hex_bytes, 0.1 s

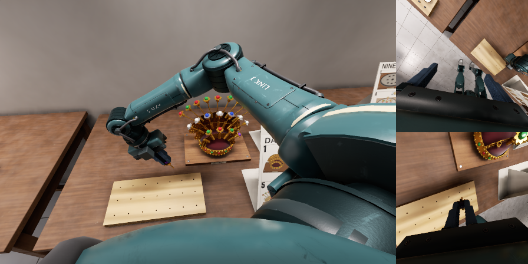R -116 486 337, 44 90 3, 89 -44 11, 14. L -409 157 143, 0 100 0, 81 0 58, 110. Base. Head -36 46. Camera 641, 0 72 70, 100 0 0

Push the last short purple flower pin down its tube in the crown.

8B389683C71D802808FFF800800800800800800000800800800800800
